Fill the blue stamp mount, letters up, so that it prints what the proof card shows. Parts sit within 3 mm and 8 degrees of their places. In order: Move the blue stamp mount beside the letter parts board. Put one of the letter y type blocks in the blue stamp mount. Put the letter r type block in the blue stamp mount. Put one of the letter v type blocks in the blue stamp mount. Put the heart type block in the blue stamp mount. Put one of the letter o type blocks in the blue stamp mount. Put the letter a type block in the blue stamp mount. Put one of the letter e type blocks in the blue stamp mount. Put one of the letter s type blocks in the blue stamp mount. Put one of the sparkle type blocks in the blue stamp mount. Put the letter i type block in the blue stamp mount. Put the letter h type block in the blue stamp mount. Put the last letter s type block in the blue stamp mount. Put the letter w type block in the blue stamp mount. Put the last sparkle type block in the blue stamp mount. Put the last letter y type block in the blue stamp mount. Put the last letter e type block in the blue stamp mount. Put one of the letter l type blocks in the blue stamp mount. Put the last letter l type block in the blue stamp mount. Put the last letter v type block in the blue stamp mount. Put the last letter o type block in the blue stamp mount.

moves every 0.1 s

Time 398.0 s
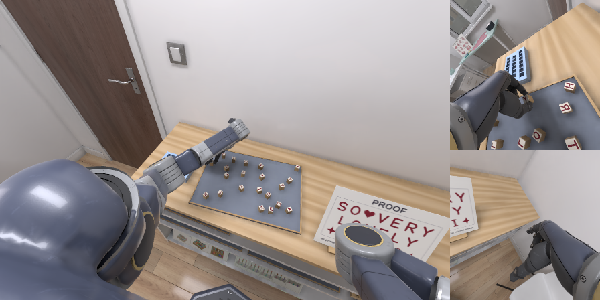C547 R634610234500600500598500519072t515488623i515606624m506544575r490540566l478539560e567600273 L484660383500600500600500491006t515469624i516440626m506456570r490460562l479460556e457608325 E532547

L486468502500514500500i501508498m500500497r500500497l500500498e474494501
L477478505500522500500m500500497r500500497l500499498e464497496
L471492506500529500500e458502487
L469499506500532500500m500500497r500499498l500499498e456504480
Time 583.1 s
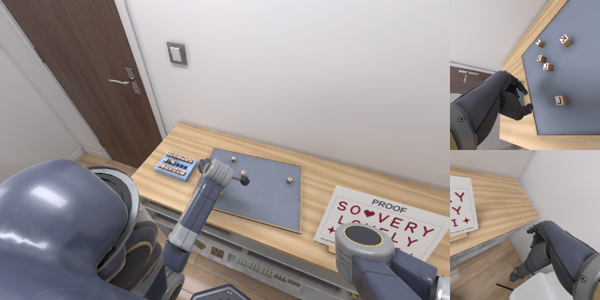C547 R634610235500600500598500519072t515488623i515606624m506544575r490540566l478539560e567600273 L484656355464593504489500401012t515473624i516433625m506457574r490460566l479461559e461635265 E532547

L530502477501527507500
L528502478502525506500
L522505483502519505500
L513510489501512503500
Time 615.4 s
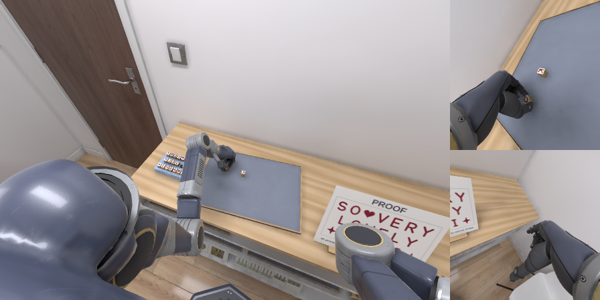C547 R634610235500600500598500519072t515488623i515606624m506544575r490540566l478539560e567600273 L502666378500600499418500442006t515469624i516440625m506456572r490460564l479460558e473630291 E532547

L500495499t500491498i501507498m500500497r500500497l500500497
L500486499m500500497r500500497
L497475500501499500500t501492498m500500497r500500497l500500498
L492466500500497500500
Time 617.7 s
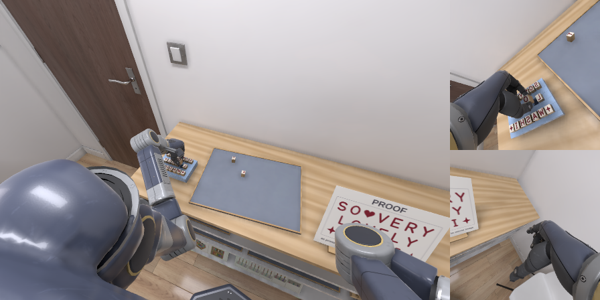C547 R634610235500600500598500519072t515488623i515606624m506544575r490540566l478539560e567600273 L450655380499600500464500407006t515469624i516440626m507455564r490459558l478459552e467631291 E532547

hold
hold
L501499498
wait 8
L499503500500499500500
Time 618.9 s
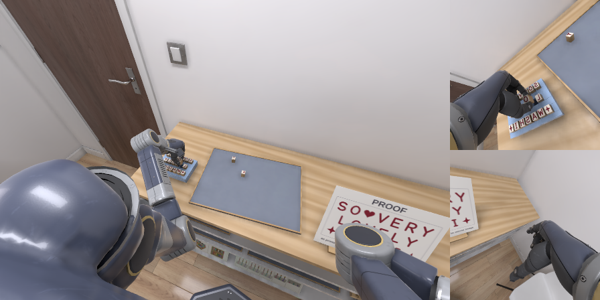C547 R634610235500600500598500519072t515488623i515606624m506544575r490540566l478539560e567600273 L451655380499600500464500407006t515469624i516440626m507455564r490459558l478459552e467631291 E532547

L499507500
L500509500500499500500
L500509500
L500508499
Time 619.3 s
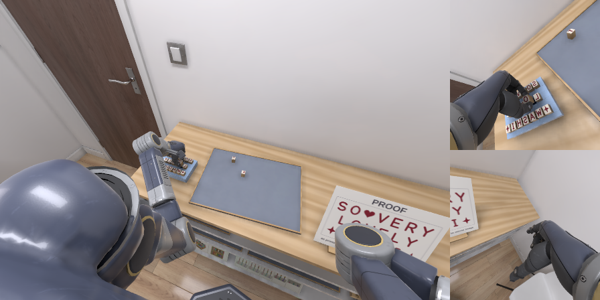C547 R634610235500600500598500519072t515488623i515606624m506544575r490540566l478539560e567600273 L451659380499600500465499406006t515469624i516440626m507455564r490459558l478459552e467631290 E532547

L500507499
L500505499
L499504499
L500504499
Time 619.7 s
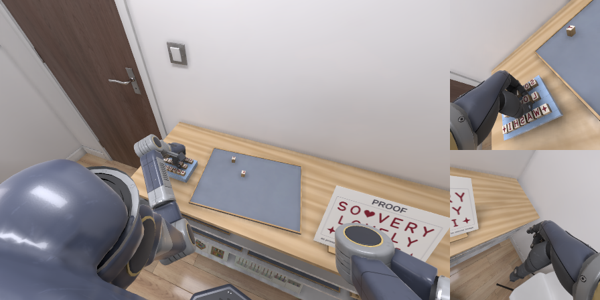C547 R634610235500600500598500519072t515488623i515606624m506544575r490540566l478539560e567600273 L451661380499600500465500406006t515469624i516440626m507455564r490459558l478459552e467631289 E532547

L500503499
hold
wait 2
Lt501496499i501504499
Lt500499500i500501500
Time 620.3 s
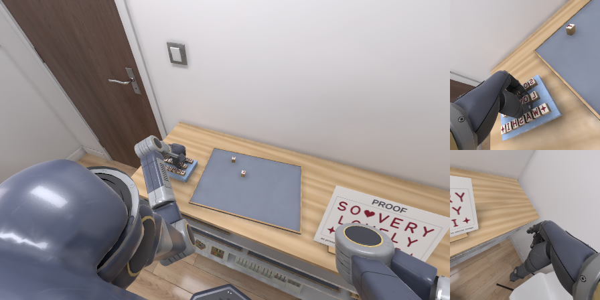C547 R634610235500600500598500519072t515488623i515606624m506544575r490540566l478539560e567600273 L451662380499600500465499406006t515469624i516440626m507455564r490459558l478459552e467631289 E532547

Lt500501500i500498500
Lt500503500i500497500
Lt500504500i499496500
Lt500504500
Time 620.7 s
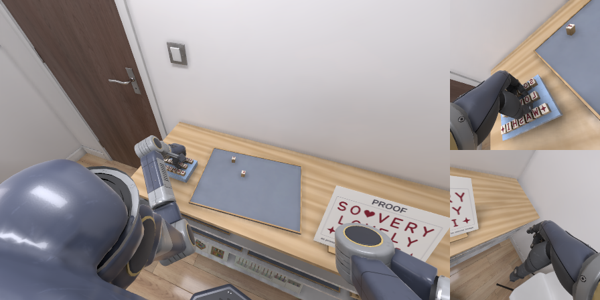C547 R634610235500600500598500519072t515488623i515606624m506544575r490540566l478539560e567600273 L451662380499600500465499406010t515471625i516437626m507455564r490459558l478459552e467631289 E532547

Lt500501500i499497500m500500502r500500502l500500502
hold
Lm500500502
Lm500500502r500501501l500501501
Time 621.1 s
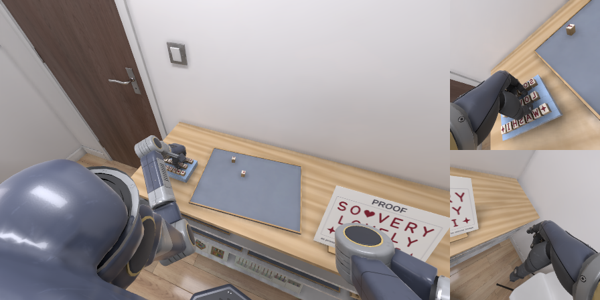C547 R634610235500600500598500519072t515488623i515606624m506544575r490540566l478539560e567600273 L451662380499600500465499406013t515473624i515434626m507455566r490459560l478459554e467631289 E532547

L500494499m500501501
L500484499i500499499m500501501l501501500
L495470498m500500502r500500502l501500501
L486458496m500501504r500500503l501500502e501493521
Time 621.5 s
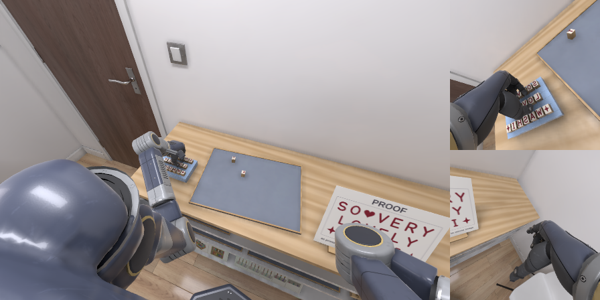C547 R634610235500600500598500519072t515488623i515606624m506544575r490540566l478539560e567600273 L450655380499600500465500406013t515473625i515433625m507456568r490460561l478460555e467631291 E532547

L475454494m500502504r500499503
L466459492i500501501m499501504r500500502l500500502
L465468491r500500502l500500502
L473477493i500501500r500500502
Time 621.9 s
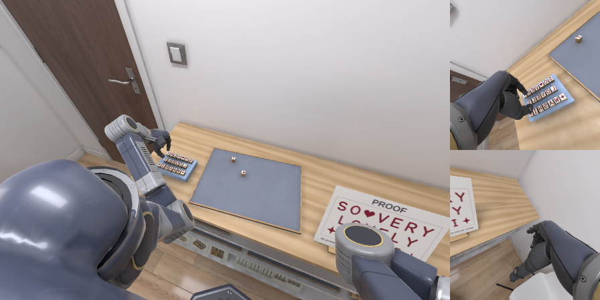C547 R634610235500600500598500519072t515488623i515606624m506544575r490540566l478539560e567600273 L437638377499600500465500406012t515473625i515433626m506458572r490459564l478460558e464626302 E532547

L484486496m500499502r500500502
L494494497500500500500l501501501
hold
hold
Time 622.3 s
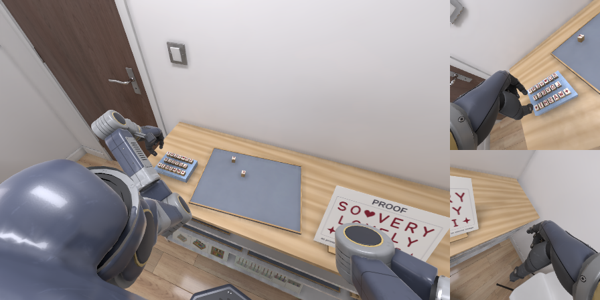C547 R634610235500600500598500519072t515488623i515606624m506544575r490540566l478539560e567600273 L433635376500600500465500406013t515473625i515433625m506457574r490460566l479461559e462625305 E532547

hold
hold
hold
hold
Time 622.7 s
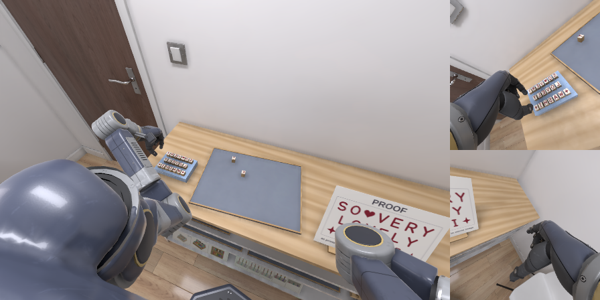C547 R634610235500600500598500519072t515488623i515606624m506544575r490540566l478539560e567600273 L433635376500600500465500406013t515473625i515433625m506457574r490460566l479461559e462625305 E532547

hold
hold
hold
hold
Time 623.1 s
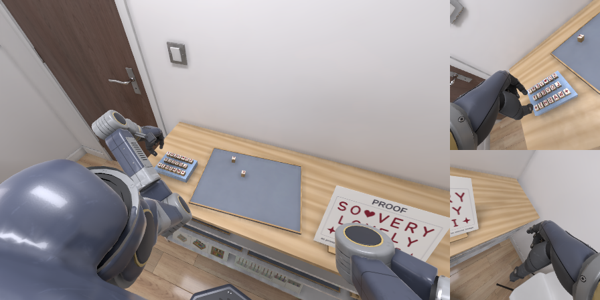C547 R634610235500600500598500519072t515488623i515606624m506544575r490540566l478539560e567600273 L433635376500600500465500406013t515473625i515433625m506457574r490460566l479461559e462625305 E532547

done
